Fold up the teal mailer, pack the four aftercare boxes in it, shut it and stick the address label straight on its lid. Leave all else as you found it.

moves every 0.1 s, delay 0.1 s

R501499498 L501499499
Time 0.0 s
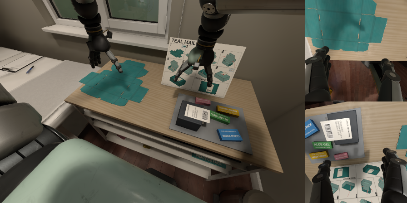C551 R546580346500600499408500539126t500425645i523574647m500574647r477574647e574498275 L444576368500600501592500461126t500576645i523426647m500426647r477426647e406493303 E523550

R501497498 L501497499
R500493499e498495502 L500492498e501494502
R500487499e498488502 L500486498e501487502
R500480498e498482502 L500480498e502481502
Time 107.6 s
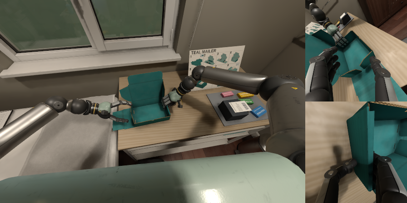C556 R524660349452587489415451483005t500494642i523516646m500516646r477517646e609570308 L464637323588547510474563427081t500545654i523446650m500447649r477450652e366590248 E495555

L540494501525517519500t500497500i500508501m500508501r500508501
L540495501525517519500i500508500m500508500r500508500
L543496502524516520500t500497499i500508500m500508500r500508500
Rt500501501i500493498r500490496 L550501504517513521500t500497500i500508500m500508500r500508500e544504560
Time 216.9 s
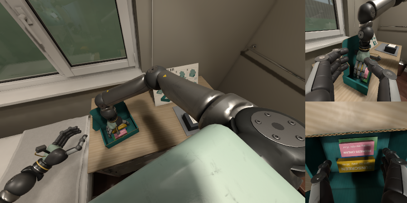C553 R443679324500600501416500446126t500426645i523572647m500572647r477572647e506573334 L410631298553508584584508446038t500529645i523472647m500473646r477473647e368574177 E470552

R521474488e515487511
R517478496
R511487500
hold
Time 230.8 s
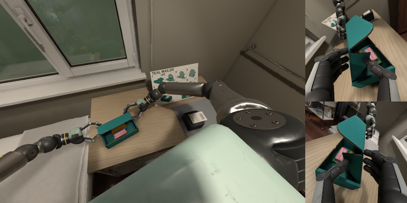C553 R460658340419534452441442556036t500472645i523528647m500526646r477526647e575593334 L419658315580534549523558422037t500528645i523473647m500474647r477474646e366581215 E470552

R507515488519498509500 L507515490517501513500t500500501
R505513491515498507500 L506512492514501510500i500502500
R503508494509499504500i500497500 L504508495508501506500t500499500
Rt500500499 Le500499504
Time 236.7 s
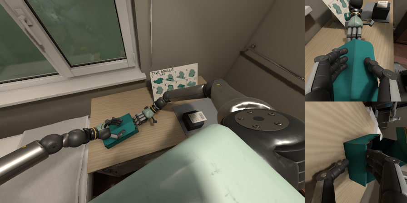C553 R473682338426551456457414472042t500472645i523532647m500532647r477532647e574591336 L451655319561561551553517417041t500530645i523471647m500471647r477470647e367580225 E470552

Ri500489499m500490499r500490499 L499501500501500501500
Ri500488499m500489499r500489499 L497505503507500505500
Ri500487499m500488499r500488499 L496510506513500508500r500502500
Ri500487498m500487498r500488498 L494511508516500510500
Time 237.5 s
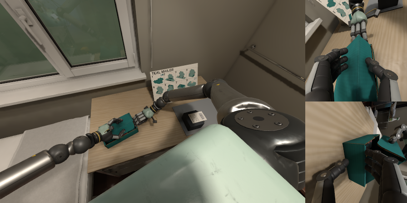C553 R472681338426551456458414472039t500472645i523530647m500529647r477529647e574591336 L449660322551554567545549426044t500533645i523471647m500471647r477472646e369587222 E470552

Rm500486498r500487498 L504517492517499510500
Ri500485497 L505516491516499509500t500496500
R503509498m500486498 L504514492512499507500
R505497499i500485497 L504508493498499499500
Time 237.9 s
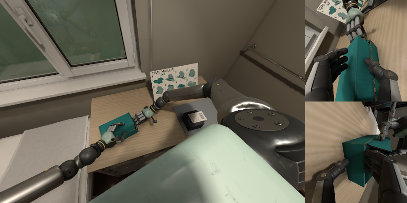C553 R472681338426550456458414472038t500472645i523528647m500528647r477527647e574591336 L451666319544544579537571440041t500530644i523471647m500471647r477471646e372595217 E470552

R508483501i500485496r500488497 L504502493484500490500
R514472505i500488497 L504502493478500486500t500501501r500503500e492482509
R516467508500500499500i500501500m500502500r500503500 L505505491477500486500t500502501r500505500
R512479505i500510502m500509501r500509502 L506509490482500489500r500506500
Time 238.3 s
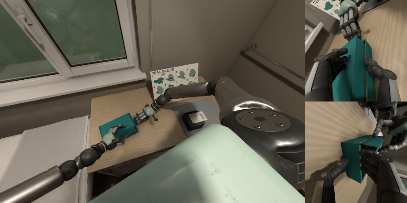C553 R476674338427553456455415472026t500472645i523515644m500516645r477516644e580586335 L453669316548551572544557430039t500528645i523471647m500471647r477467647e372593217 E470552

Ri500511502m500510501r500509502 L504512492487500492500t500501500r500507499
R500498499i500508502m500507501 L502513495492500495500r500507499
Rr500503501 L500511498496500498500r500507499
L500507498r500506499
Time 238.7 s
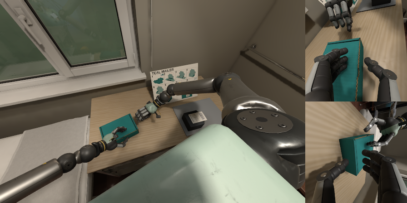C553 R479669340428553456455415472035t500472645i523524646m500524646r477524646e583583336 L454673313555557561550536421041t500530645i523471647m500471647r477470647e372592220 E470552

Ri500501500
hold
L500507499498500499500r500508500
Lr500508500
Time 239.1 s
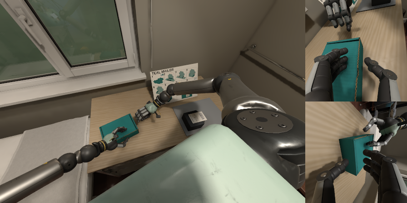C553 R478670340428553456455415472036t500472645i523526647m500526647r477526647e583583336 L454674313555557561550536421041t500530645i523471647m500471647r477469646e372593220 E470552

Lr500508500
Lr500509500
hold
R500500501
L500507498r500510500
hold
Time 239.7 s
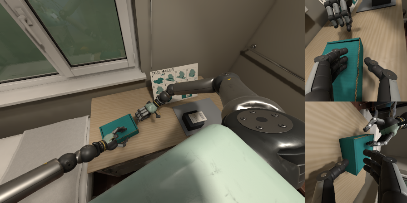C553 R478670340428553456455415472036t500472645i523526647m500526647r477526647e583583336 L454674314555557561550536421041t500530645i523471647m500471647r477469646e372593220 E470552

R500500500
Lr500510499
hold
R499492499500502499500 L500498498t500496500i500504500m500504500r500507500
R499478498501506498500 L500481498t500495500i500505500m500505500r500506500
R500465497502509496500 L490465498500504502500t500495500i500505500m500505500r500506500e487475497
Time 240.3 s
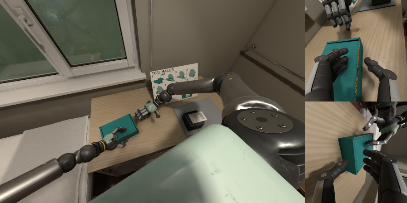C553 R478667340427554458453416473036t500472645i523526647m500526647r477526647e583582336 L454673312555558560550535421038t500529645i523473647m500473647r477473647e372592219 E470552

R500458494503510495500e525477495 L473460494505510508500t500495500i500505500m500505500r500506500e482462490
R500459494503510496500 L456468489508516513500t500495500i500505500m500505500r500506500
R499463495502509496500 L443479487510520517500t500495500i500505500m500505500r500506500
R499475497501506497500 L439488486511522518500t500495500i500505500m500505500r500506500
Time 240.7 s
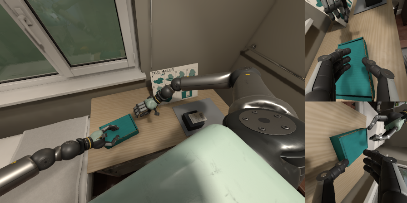C553 R478651339425560471444420478036t500472645i523526647m500526647r477526647e594574333 L441658310556561556530547417026t500523645i523479647m500479647r477480647e365579214 E470552

R499488499 L437490487511522519500t500495500i500505500m500505500r500506500
L438490487511522519500t500495500i500505500m500505500r500506500e494474485
L440489487511522519500t500495500i500505500m500505500r500506500e495473489
L440489487511522519500t500495500i500505500m500505500r500506500
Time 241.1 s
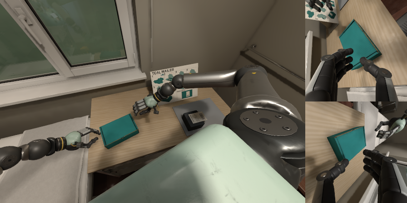C553 R478646339426562474442421479036t500472645i523526647m500526647r477526647e598571332 L414654304554569548487564424015t500518645i523485647m500485647r477486647e362566205 E470552

L443490487510521518500t500495500i500505500m500505500r500506500
L448491488509519516500t500495500i500505500m500505500r500506500
L457492490508516513500t500495500i500505500m500505500r500505500
L472495493505510509500t500495500i500506500m500506500
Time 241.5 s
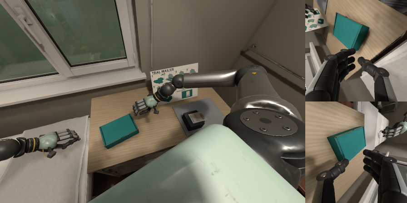C553 R478646339426562474442421479036t500472645i523526647m500526647r477526647e598571332 L390649299550575543451566443004t500512645i523490647m500490647r477493647e361558200 E470552

L488497496502505505500t500495500i500505500m500505500r500502499
Lt500497499i500502499m500502499r500502499
Lt500490495i500505497m500506497r500506497
L501500500t500488494i500506497m500507497r500506497
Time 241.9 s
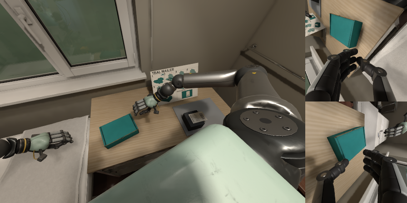C553 R478646339426562474442421479036t500472645i523526647m500526647r477526647e598571332 L384649297548577542443564449000t500509645i523495646m500494647r477496646e360556199 E470552

Lt500495498i500502500m500504499r500502500
Lt500499500i500498501m500503499r500498501
hold
R501499498
L501499499m500503499
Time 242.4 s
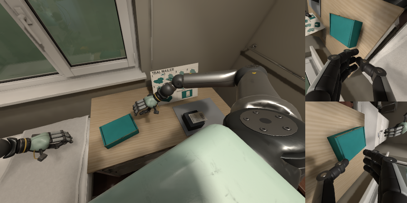C553 R478646339426562474442421479036t500472645i523526647m500526647r477526647e598571332 L384649297548577542443564448000t500507645i523497646m500493647r477498646e361556199 E470552

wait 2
Ri500501500m500501500r500501500
Rt500493502i500511502m500507502r500511502
Rt500478504i500533503m500523504r500529503
Rt500461502i500561492m500536502r500558493
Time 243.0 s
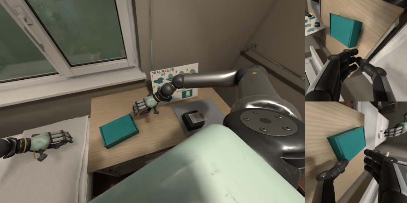C553 R478646338426562474442421479043t500469646i523532648m500530648r477532648e598571332 L384649297548577542443564448000t500507645i523496646m500493647r477498646e360556199 E470552

Rt500462499i500557486m500536499r500562483
Rt500469496m500528496r500546480
Rt500483496
Ri500512491r500507494
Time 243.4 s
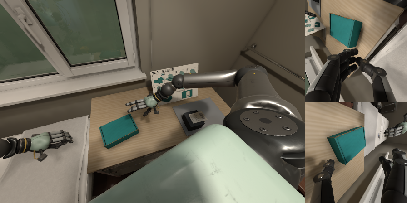C553 R478646338426562474442421479123t500429647i523592637m500570648r477597634e598571332 L384649297548577542443564448000t500507645i523496646m500493647r477498646e360556199 E470552

Rr500503498
Rt500498499i500507494 B499499500
Rr500504496 B495493500
Rr500503497 B487482500
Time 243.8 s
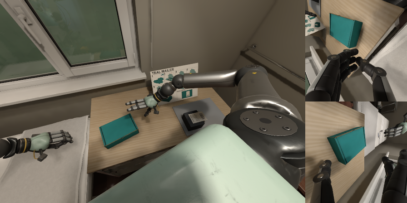C553 R478646338426562474442421479126t500425646i523602630m500574647r477600632e598571332 L385649297548577542443564448000t500507645i523496646m500493647r477498646e361556199 E470552

B477470501
B470461501
Rr500501499 B466455500
B467456500
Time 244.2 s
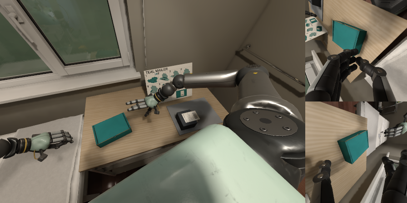C553 R479646338426562474442421479126t500425645i523603629m500574647r477602629e597571332 L386649297548577542443564448000t500507645i523496646m500493647r477498646e359556199 E470552

B471461500
B478471500
B487483500
hold
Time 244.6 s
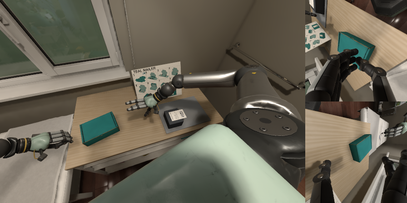C553 R477646339425561474442421479126t500425645i523603629m500574647r477603629e594571332 L383648298547577542443564448000t500507645i523496646m500493647r477498646e357556200 E470552

hold
hold
hold
hold
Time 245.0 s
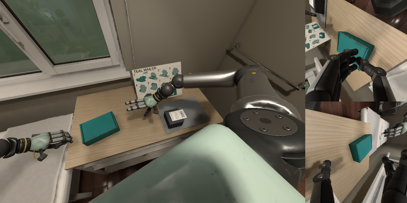C553 R478646339426562474442421479126t500425645i523603629m500574647r477603629e599571332 L385649297548577542443564448000t500507645i523496646m500493647r477498646e362556199 E470552

hold
hold
hold
hold
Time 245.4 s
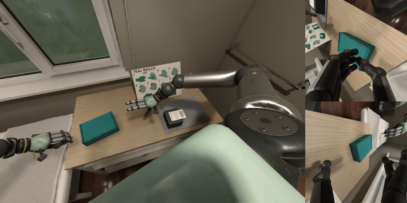C553 R478646338426562474442421479126t500425645i523603629m500574647r477603629e597571332 L384648297548577542443564448000t500507645i523496646m500493647r477498646e360556199 E470552

hold
R517499502499500501500t500503500m500497500
R535499506499500503500t500506500m500494500
R548499510498500504500t500509500m500491500
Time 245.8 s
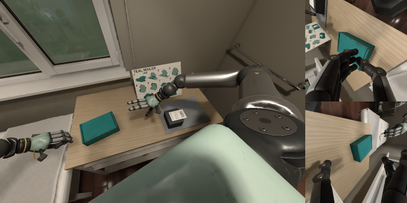C553 R483646339425561473443421480126t500426646i523603629m500572647r477603629e600570331 L385649297548577542443564448000t500507645i523496646m500493647r477498646e361556199 E470552

R554499511497499504500t500510499m500490499
R558499513497499505500t500509499m500490499
R558499513497499505500t500508499m500490499
R557499512498499505500t500507500m500490500
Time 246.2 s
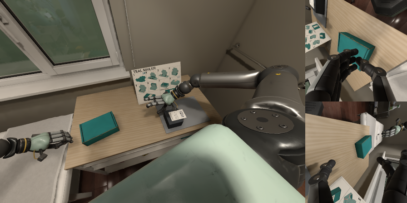C553 R506645345421554471449416483104t500438645i523603629m500559646r477603629e611565322 L384649297548577542443564448000t500507645i523496646m500493647r477498646e360556199 E470552

R557499512498499504500t500506500m500489501
R558499512497499504500t500507500m500489501
R557499512497499505500t500508500m500488500
R558499512497499505500t500508500m500489500
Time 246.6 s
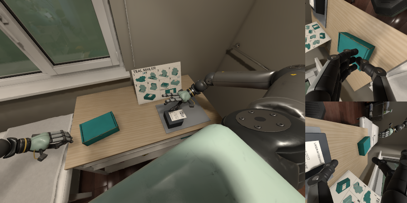C553 R531645351418548468455412485084t500445645i523603629m500546647r477603629e617560315 L384649297548577542443564448000t500507645i523496646m500493647r477498646e360556199 E470552

R557499512497499504500t500508500m500489500
R553499511497499504500t500509500m500489500
R550500510497499504500t500509500m500488500e481509521
R543505508498499504500t500509500m500488500
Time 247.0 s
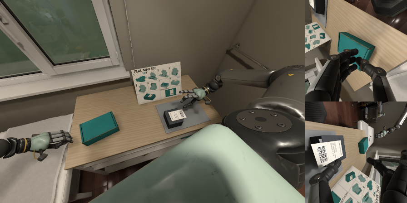C553 R555645356415540465461409489062t500454645i523603629m500533647r477603629e617561316 L384649297548577542443564448000t500507645i523496646m500493647r477498646e360556199 E470552

R535511509499499503500t500509500m500493500
R530517508499499502500t500510500m500495500
R525521506499499502500t500511500m500496500
R518523502t500512500
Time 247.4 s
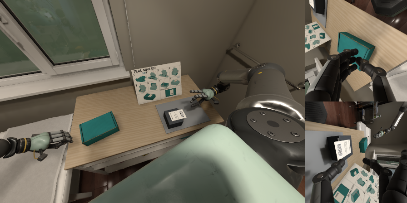C553 R571650360413535464466407491043t500464645i523603629m500524647r477603629e605566327 L384649297548577542443564448000t500507645i523496646m500493647r477498646e360556199 E470552

R509515499499499501500t500512500
R502505498t500504499i500499501m500493498r500499501
Rt500511496i500495504m500482493r500496504
Rt500503500i500500501m500501500r500501500
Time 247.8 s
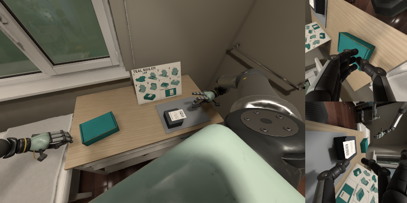C553 R574656361413533463467406492027t500474645i523602629m500518646r477602629e599574329 L384648297548577542443564448000t500507645i523496646m500493647r477498646e360556199 E470552

Ri500501499m500506502r500501499
hold
R497507498500500501500e497509499
R492519496499499503500r500503497e491523498
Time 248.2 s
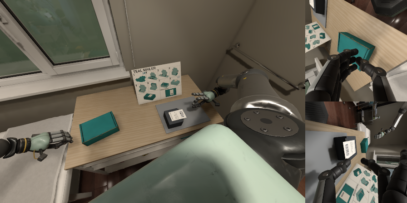C553 R574656361413533463467406492025t500477645i523602629m500520646r477600631e599574329 L384649297548577542443564448000t500507645i523496646m500493647r477498646e360556199 E470552

R487529493499499505500
R485535492499499506500
R483530490499500505500e483537492
R479518488499500503500e500513493
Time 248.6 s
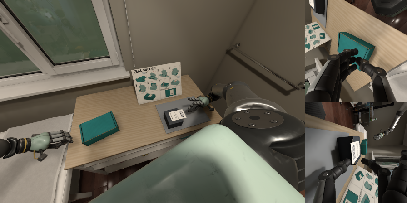C553 R569669358412526461475403493026t500477645i523602629m500521647r477600631e592588328 L384649297548577542443564448000t500507645i523496646m500493647r477498646e360556199 E470552

R480507490e507497497
R483503491
R490501494
R495500497
